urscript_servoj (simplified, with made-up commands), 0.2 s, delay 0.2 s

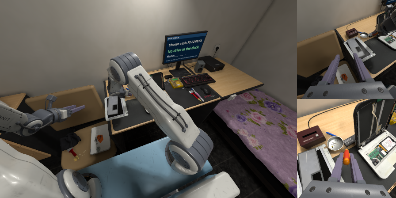R joints -25 56 90 -72 37 -57, 838 -76 127, 50 -40 -77, -60 -80 2, 19. L joints 28 25 137 112 43 21, 712 244 252, 71 -33 -62, -42 -91 0, 45. Torso joints 737. Camera 234 -27 726, 62 -23 -75, -34 -94 0
right: servoj([-0.4392, 0.9841, 1.5765, -1.2492, 0.6429, -0.9956])
right: rq_move(193)
left: servoj([0.4959, 0.4387, 2.3925, 1.9579, 0.7528, 0.3668])
left: rq_move(112)
set_torso([0.737])

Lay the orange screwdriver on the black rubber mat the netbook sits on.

right: servoj([-0.5970, 1.1210, 1.7783, -1.6593, 0.9824, -0.2980])
right: rq_move(204)
